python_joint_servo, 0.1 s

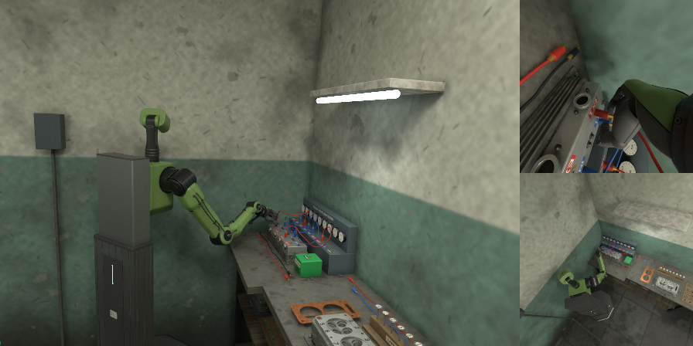R joints 27 17 87 -52 -52, 685 -352 902, 46 -70 -55, 84 54 0, 15, tips 17 26 106, 17 68 108, 6 44 73, -10 40 65. Torso joints 666. Base. Camera -1030 -1221 1513, 85 50 -16, 51 -86 5
arm.servo_j([0.464, 0.291, 1.524, -0.902, -0.907])
arm.gripper.move(0.015)
arm.move_thumb(0.017, 0.026, 0.106)
arm.move_index(0.017, 0.068, 0.108)
arm.move_middle(0.006, 0.044, 0.073)
arm.move_ring(-0.010, 0.040, 0.065)
torso.move(0.666)
base.move(0.000, 0.000, 0.000)

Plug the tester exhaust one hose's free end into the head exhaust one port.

arm.servo_j([0.451, 0.281, 1.573, -0.936, -0.914])
arm.move_thumb(0.016, 0.026, 0.106)
arm.move_middle(0.006, 0.043, 0.074)
arm.move_ring(-0.010, 0.040, 0.067)
